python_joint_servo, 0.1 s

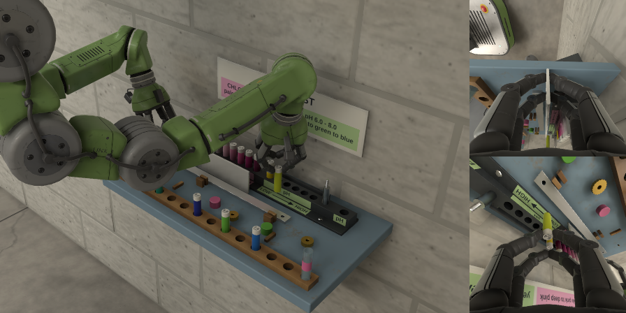R joints 15 6 46 55 158 120 -9, 598 -254 104, 23 27 -94, -74 68 1, 10, tips 19 -13 146, 18 13 147, -18 7 143, -18 -5 144. L joints -2 18 22 57 163 117 -35, 576 86 25, 0 -37 -93, 100 0 0, 0, tips 18 6 146, 18 -8 146, -18 -7 146, -18 6 146. Torso joints 792. Base. Camera -230 -861 770, 63 56 -54, 66 -75 1
right.servo_j([0.262, 0.098, 0.808, 0.964, 2.755, 2.094, -0.162])
right.gripper.move(0.010)
right.move_thumb(0.019, -0.013, 0.146)
right.move_index(0.018, 0.013, 0.147)
right.move_middle(-0.018, 0.007, 0.143)
right.move_ring(-0.018, -0.005, 0.144)
left.servo_j([-0.036, 0.309, 0.377, 1.000, 2.842, 2.038, -0.604])
left.gripper.move(0.000)
left.move_thumb(0.018, 0.006, 0.146)
left.move_index(0.018, -0.008, 0.146)
left.move_middle(-0.018, -0.007, 0.146)
left.move_ring(-0.018, 0.006, 0.146)
torso.move(0.792)
base.move(0.000, 0.000, 0.000)

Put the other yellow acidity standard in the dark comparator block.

right.servo_j([0.200, 0.242, 0.725, 0.869, 2.787, 2.026, -0.131])
right.gripper.move(0.000)
right.move_thumb(0.019, -0.001, 0.142)
right.move_index(0.018, -0.004, 0.139)
right.move_middle(-0.018, -0.002, 0.140)
right.move_ring(-0.018, 0.004, 0.139)
left.servo_j([-0.034, 0.308, 0.377, 1.002, 2.844, 2.040, -0.606])
left.move_thumb(0.018, -0.012, 0.137)
left.move_index(0.018, 0.019, 0.131)
left.move_middle(-0.018, 0.020, 0.129)
left.move_ring(-0.018, -0.021, 0.128)
